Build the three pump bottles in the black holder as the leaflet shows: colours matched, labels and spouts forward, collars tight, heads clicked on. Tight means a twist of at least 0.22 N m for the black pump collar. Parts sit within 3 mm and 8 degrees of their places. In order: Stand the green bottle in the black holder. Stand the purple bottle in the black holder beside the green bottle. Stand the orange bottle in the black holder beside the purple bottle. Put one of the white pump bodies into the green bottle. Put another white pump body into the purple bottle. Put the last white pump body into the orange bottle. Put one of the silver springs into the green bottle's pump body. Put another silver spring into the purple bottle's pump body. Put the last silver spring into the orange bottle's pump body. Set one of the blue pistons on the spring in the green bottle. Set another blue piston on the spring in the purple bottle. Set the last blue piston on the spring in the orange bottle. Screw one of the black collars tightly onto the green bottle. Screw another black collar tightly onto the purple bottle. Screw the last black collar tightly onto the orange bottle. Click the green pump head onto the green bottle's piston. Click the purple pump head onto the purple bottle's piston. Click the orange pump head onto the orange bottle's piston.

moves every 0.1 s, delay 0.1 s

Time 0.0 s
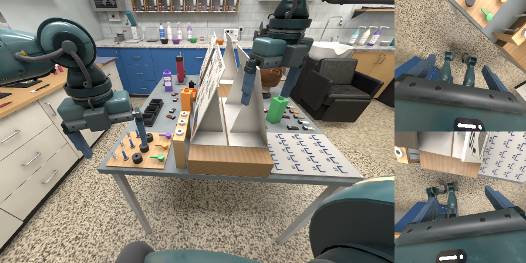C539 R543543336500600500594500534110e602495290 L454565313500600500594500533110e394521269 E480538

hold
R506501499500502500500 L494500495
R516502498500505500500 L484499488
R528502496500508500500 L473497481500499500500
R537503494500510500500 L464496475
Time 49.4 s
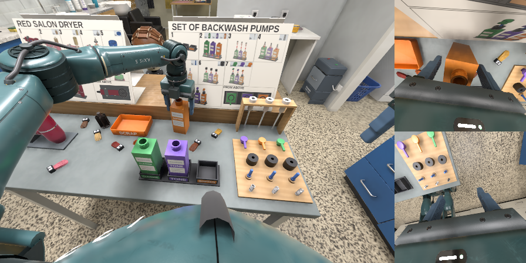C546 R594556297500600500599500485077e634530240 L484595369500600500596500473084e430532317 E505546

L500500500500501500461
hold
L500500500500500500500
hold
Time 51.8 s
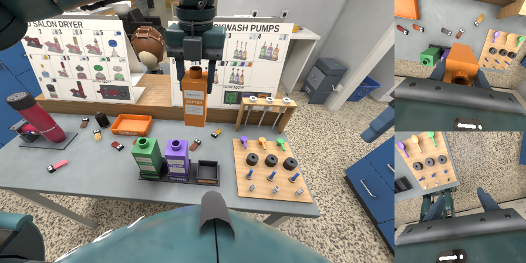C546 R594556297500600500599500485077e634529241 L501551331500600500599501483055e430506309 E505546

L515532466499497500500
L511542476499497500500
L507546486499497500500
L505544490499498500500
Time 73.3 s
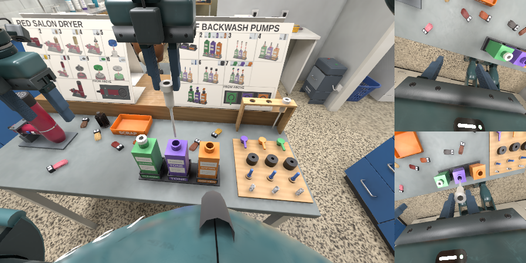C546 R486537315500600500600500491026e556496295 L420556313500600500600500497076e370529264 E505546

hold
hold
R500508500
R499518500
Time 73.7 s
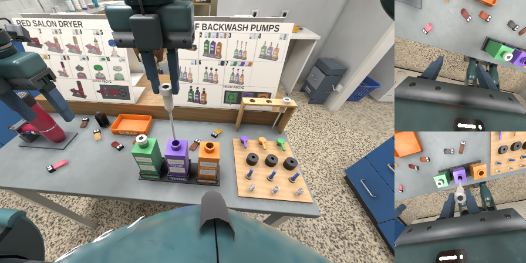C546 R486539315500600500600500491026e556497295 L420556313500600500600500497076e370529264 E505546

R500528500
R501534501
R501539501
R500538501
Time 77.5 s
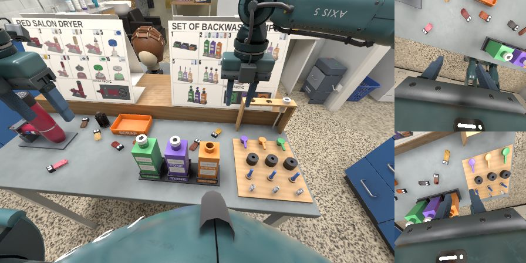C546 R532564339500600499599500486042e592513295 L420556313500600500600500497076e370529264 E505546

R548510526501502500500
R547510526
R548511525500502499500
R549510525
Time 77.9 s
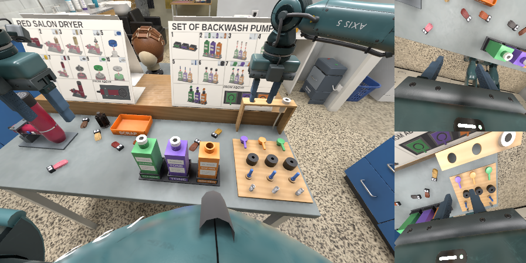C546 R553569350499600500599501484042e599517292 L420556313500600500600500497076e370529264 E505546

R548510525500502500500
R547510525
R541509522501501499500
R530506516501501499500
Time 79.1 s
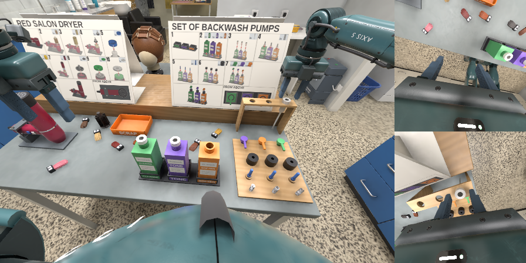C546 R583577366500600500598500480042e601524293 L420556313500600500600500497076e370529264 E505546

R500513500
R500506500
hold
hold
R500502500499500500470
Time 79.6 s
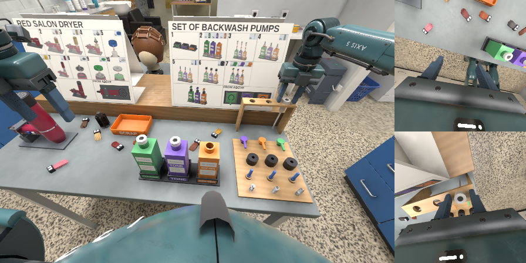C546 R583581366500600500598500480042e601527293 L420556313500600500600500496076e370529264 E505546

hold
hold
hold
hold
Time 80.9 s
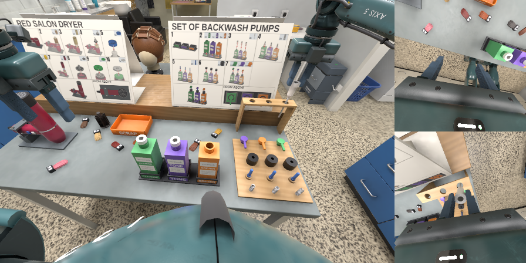C546 R583561366499600500598500481026e597519294 L420556313500600500600500497076e370529264 E505546

R498456499
R491462494
R481470487e497481492
R470482478500499500500
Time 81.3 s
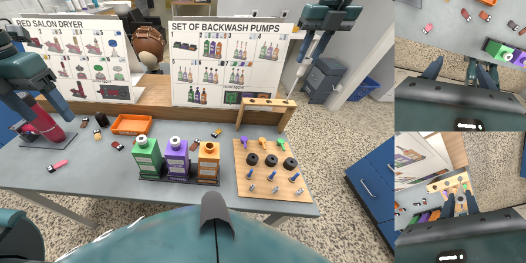C546 R581543365500600500598500481026e591511294 L420556313500600500600500497076e370529264 E505546

R461493471500498500500
R457499469500498501500
R455499468500498501500
R455499468
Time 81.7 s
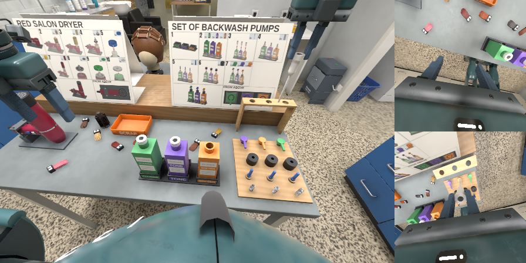C546 R566538354501600500599499483026e596506289 L420556313500600500600500496076e370529264 E505546

R455499468499498501500
R455499468499498501500
R455498468e491490499
R455498468500498500500e488488500
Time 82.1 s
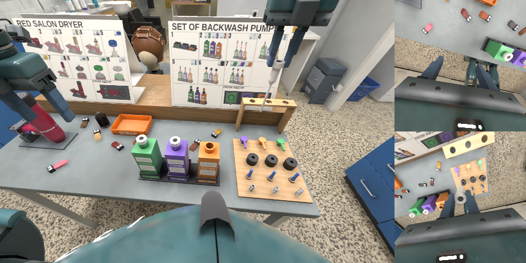C546 R547537340500600500599500485026e596504288 L420556313500600500600500497076e370529264 E505546

R456499468e485490502
R455499469499498501500e483490503
R456499469499498501500
R457498470500498501500
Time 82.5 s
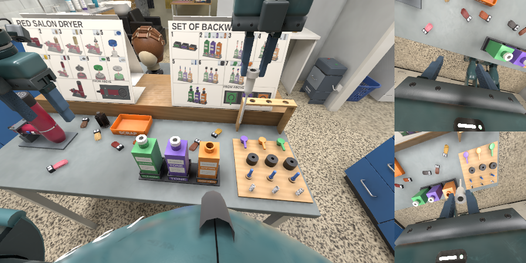C546 R528537326501600500599499488026e589498288 L420556313500600500600500497076e370529264 E505546

R460498471500498500500
R469501478
R480504486500499501500
R491507493
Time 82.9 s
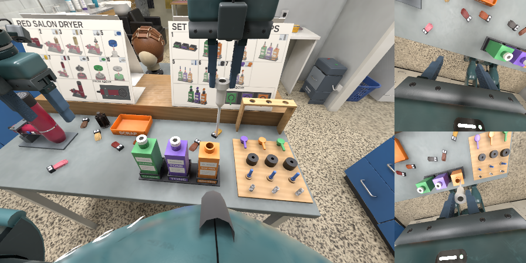C546 R511536315501600500600499491026e580495290 L420556313500600500600500497076e371529264 E505546

R497508498
R499505500
R500502500
hold
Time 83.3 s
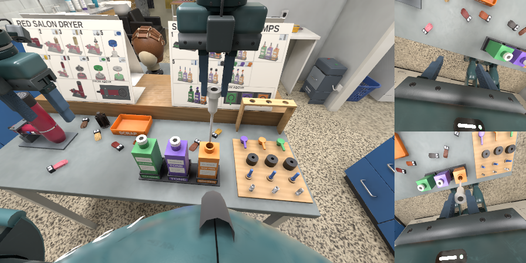C546 R509539313500600500600500491026e579496291 L420556313500600500600500496076e370529264 E505546

hold
R500508501
R500517501e501504502
R501528502e503508504
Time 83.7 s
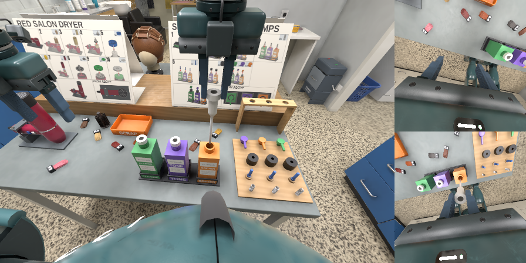C546 R509541313500600500600500491026e579496291 L420556313500600500600500497076e370529264 E505546

R501534501e504512506
R501539501e503515508
R500538501e502515508
R500531501e501512507
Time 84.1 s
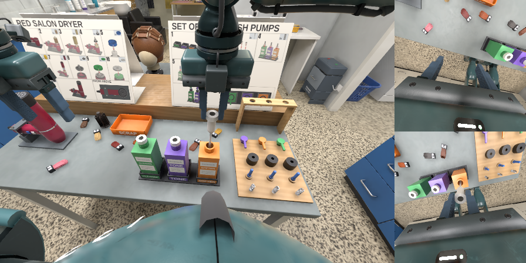C546 R509556314500600500600500491026e581500293 L420556313500600500600500497076e370529264 E505546

R500524500
R500519500
R501517500
R501518500
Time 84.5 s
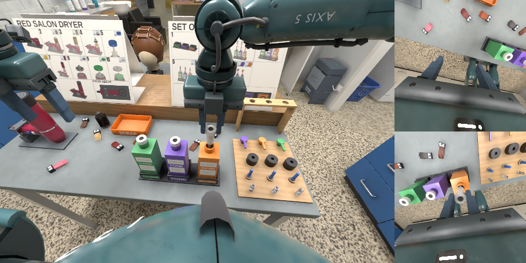C546 R509566314500600500600500491026e581505296 L420556313500600500600500496076e370529264 E505546

R500519500500499500500
R500519500
R500518500
R500514499
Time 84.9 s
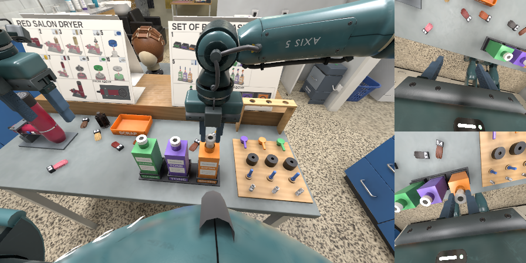C546 R509574314500600500600500491026e581509298 L420556313500600500600500497076e370529264 E505546

R500509499
hold
hold
hold
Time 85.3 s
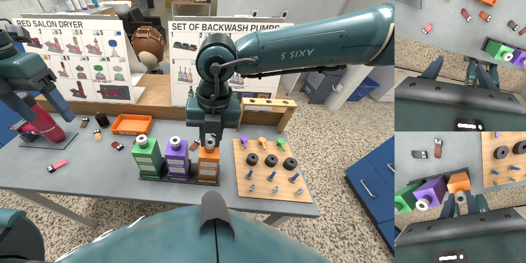C546 R509578314500600500600500491026e581511299 L420556313500600500600500497076e370529264 E505546

R500500501500500500516
hold
R500500500
hold
R501494499500500500486
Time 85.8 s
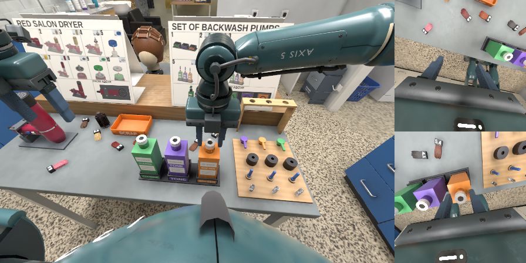C546 R509578314500600500600500491042e581511299 L420556313500600500600500497076e370529264 E505546

R504484498
R514480494e514488489
R529484487e528490483
R538496482e537498481
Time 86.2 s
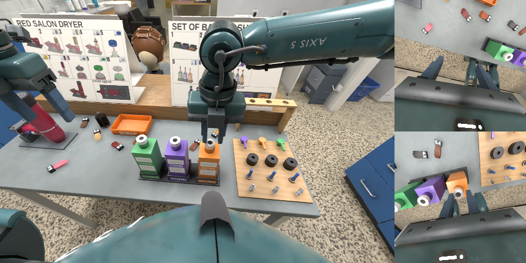C546 R511572313500600500600500491028e584508296 L420556313500600500600500497076e370529264 E505546

R539510482e538506483
R535523484499500500500e533513486
R529533486e526518490
R524539488e521520493
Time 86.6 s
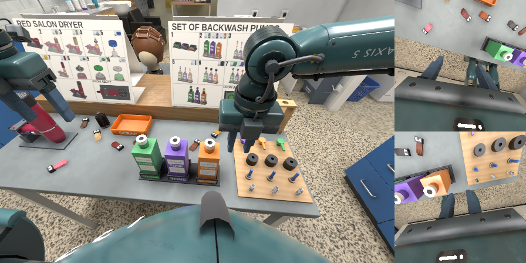C546 R527576306500600500600500491028e599510289 L420556313500600500600500496076e370529264 E505546

R521542490e518521495
R520542490e516521495
R519540491e513521495
R516534492e512518495
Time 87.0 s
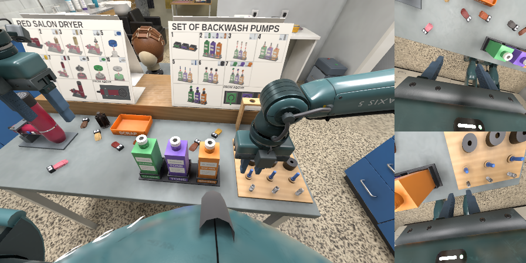C546 R537593301500600500600500491028e607519286 L420556313500600500600500496076e370529264 E505546

R511524494
R507514497
R503506499
hold
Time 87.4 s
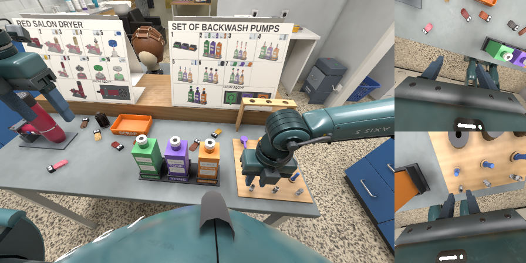C546 R542604299500600500600500491028e611525285 L420556313500600500600500497076e370529264 E505546

hold
R500509501
R500516502
R500515502
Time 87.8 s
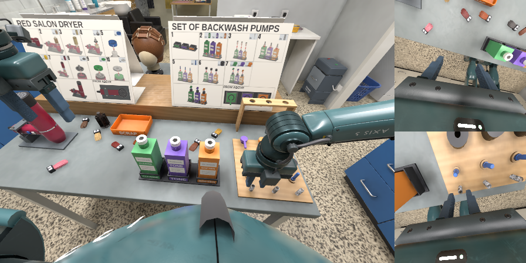C546 R542606299500600500600500491028e611526285 L420556313500600500600500497076e370529264 E505546

R500508501
R500503500
hold
hold
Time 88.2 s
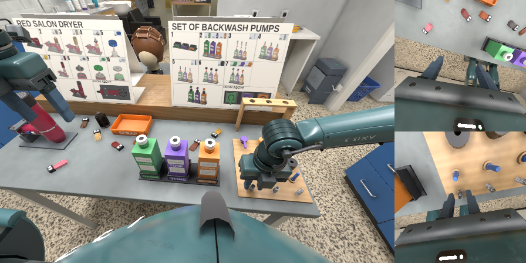C546 R542610299500600500600500491028e610529286 L420556313500600500600500497076e370529264 E505546

R500500500500499500472
hold
hold
hold
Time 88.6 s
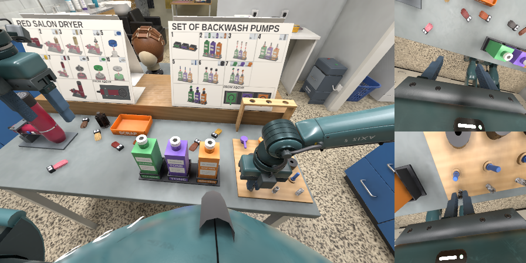C546 R542610299500600500600500492012e610529286 L420556313500600500600500497076e370529264 E505546

hold
hold
R500494500
R500482500
R499472501
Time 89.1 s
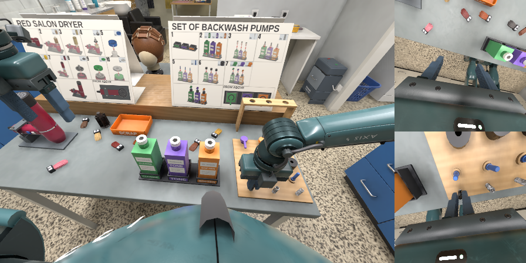C546 R542608299500600500600500492011e611528286 L420556313500600500600500497076e370529264 E505546

R496468502e501480495
R489464503
R479459505500501500500
R474456506
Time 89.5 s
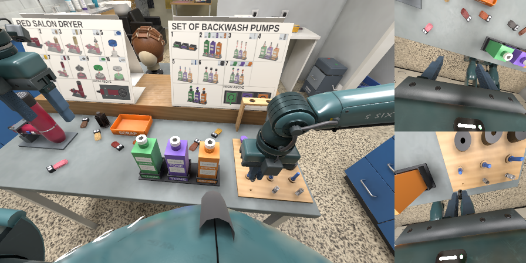C546 R539593300500600500600500492011e610520284 L420556313500600500600500497076e370529264 E505546

R472456506
R470456507e474475509
R468457508e471474508
R464462509e466478510
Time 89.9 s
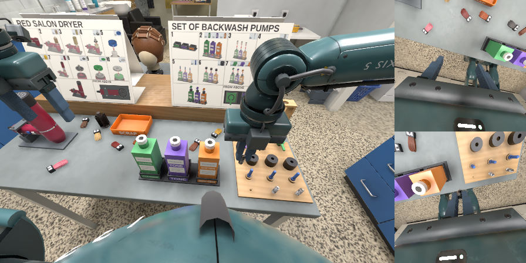C546 R526574303500600500600500491011e600511288 L420556313500600500600500497076e370529264 E505546

R459470509e461483513
R453479511e455487515
R449489512e451492515
R448497512501500500500
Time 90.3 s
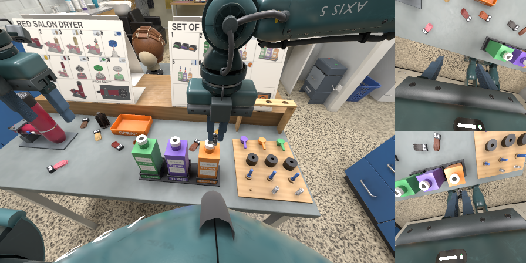C546 R508563307500600499600500492011e584503293 L420556313500600500600500497076e370529264 E505546

R448502512
R447504512
R447505512
R448505512
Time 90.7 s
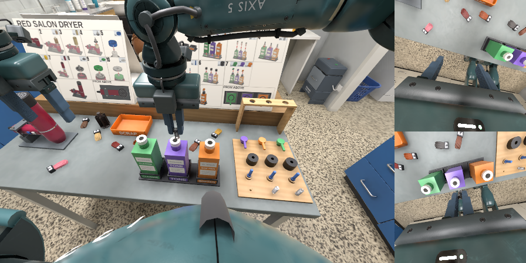C546 R485563312501600499600499492011e561503299 L420556313500600500600500497076e370529264 E505546

R450505512e448508497
R458505511
R471506508
R484508505
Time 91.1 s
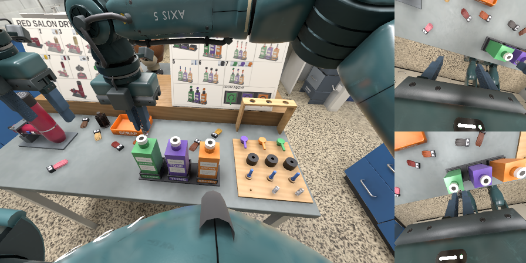C546 R466565316500600499600499492011e540507298 L420556313500600500600500497076e371529264 E505546

R493509503
R498507501
R500504500501500500500
hold
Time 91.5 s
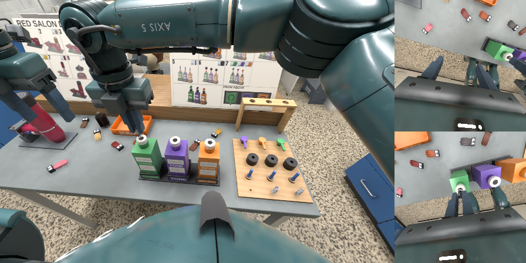C546 R463568317500600500600500491011e535509298 L420556313500600500600500496076e370529264 E505546

hold
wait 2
R500502500
R500504500
R500506500
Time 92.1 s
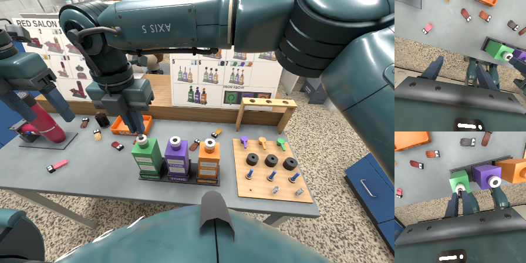C546 R463568317500600500600500491011e535509298 L420556313500600500600500497076e370529264 E505546

R500505500
R500505500
R500505500
R500505499
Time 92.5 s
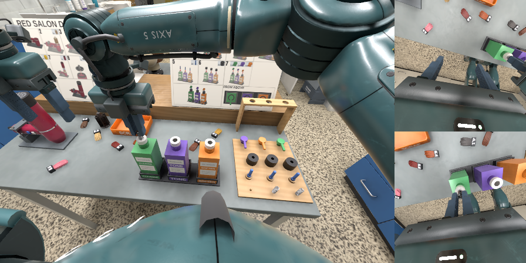C546 R463570317500600500600500491011e535510298 L420556313500600500600500497076e370529264 E505546

R500505499
R500505500
R500505500
R500505500
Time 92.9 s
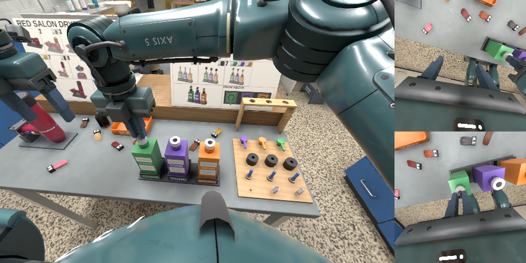C546 R463573317500600500600500491011e535511299 L420556313500600500600500497076e370529264 E505546

R500504500
hold
hold
hold
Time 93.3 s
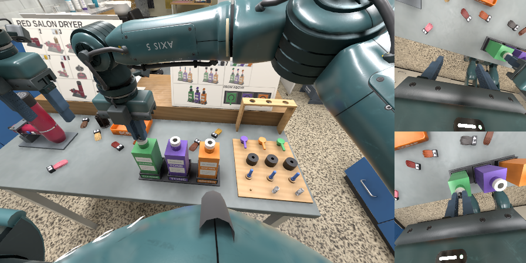C546 R463574317500600500600500491011e535512299 L420556313500600500600500497076e370529264 E505546

R500500500500500500513
hold
hold
hold
R503494499500500500504
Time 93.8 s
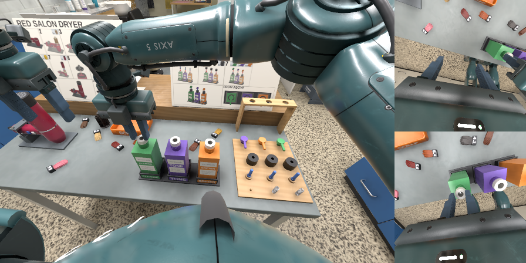C546 R463574317500600500600500491024e535512299 L420556313500600500600500497076e370529264 E505546

R509483498
R519474497
R531470495
R540469493
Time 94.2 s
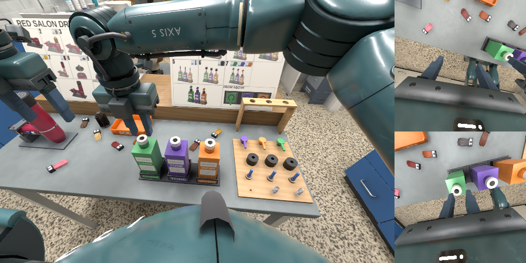C546 R467568316500600500600500491028e540508299 L420556313500600500600500497076e370529264 E505546

R543470491499501500500
R545476491e544484494
R548485491e547488492
R549498490e548496493
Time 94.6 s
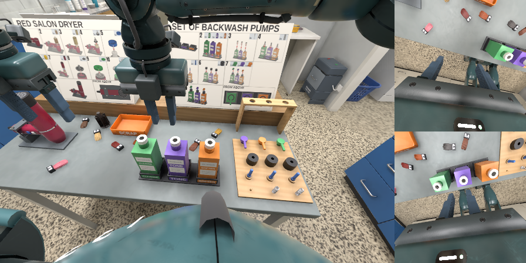C546 R485556312499600501600501491028e558501298 L420556313500600500600500496076e370529264 E505546

R549512490e548504494
R546523491e545510495
R543530491e541514495
R541533491499499500500e539516493
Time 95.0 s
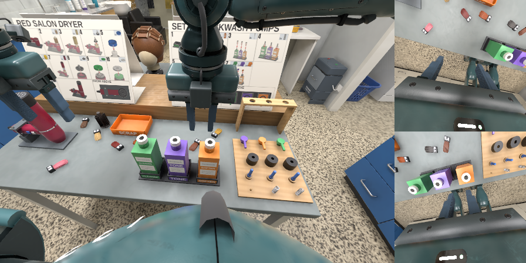C546 R505559308500600501600501491028e579501295 L420556313500600500600500497076e370529264 E505546

R541534491
R540533492
R540533492
R540533492
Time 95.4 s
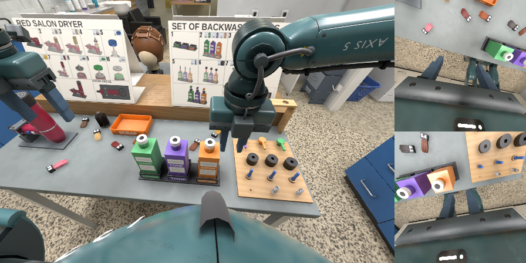C546 R520572305499600500600501492028e596509291 L420556313500600500600500497076e370529264 E505546

R540533491e534518481
R540532491
R540532492
R540532492499500500500
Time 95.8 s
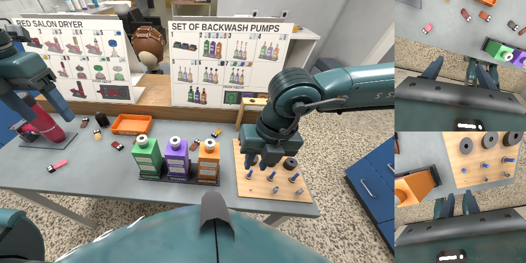C546 R537586302499600500600501491028e611517283 L420556313500600500600500497076e370529264 E505546

R539532492
R533528493
R524520494
R515512497
